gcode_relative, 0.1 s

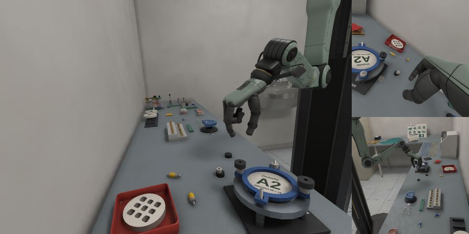R 522 9 124, 0 1 -100, 90 -44 0, 20, tips 20 29 149, 20 83 150, 8 52 89, -13 48 80. Camera 929 355 317, -44 -86 -25, -88 48 -8

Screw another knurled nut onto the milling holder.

G91 G1 X-3.0 Y-12.8 Z-3.3 A-0.2 B0.1 C5.0 S19.4
